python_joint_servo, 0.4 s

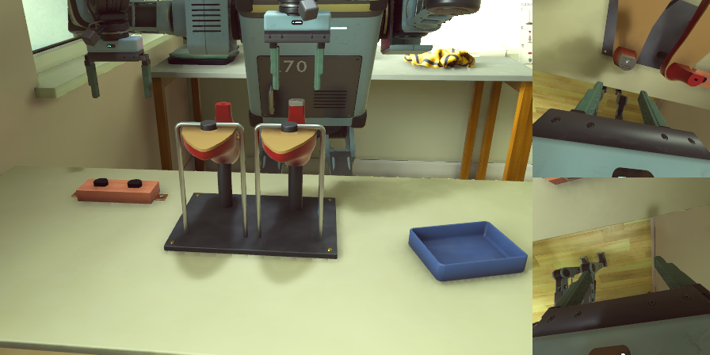R joints -52 81 101 136 101 -102 38, 310 -425 160, 0 0 -100, 0 -100 0, 110. L joints 137 6 -85 80 -76 99 -106, 504 -27 228, 0 0 -100, -2 -100 0, 63. Torso joints 323. Base. Camera 1387 -18 436, -91 -7 -41, -7 100 -1
right.servo_j([-0.904, 1.417, 1.759, 2.367, 1.765, -1.778, 0.662])
right.gripper.move(0.110)
left.servo_j([2.397, 0.110, -1.485, 1.396, -1.334, 1.724, -1.846])
left.gripper.move(0.063)
torso.move(0.323)
base.move(0.000, 0.000, 0.000)

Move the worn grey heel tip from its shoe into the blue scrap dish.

left.servo_j([2.401, 0.049, -1.487, 1.160, -1.366, 1.751, -2.045])
left.gripper.move(0.046)
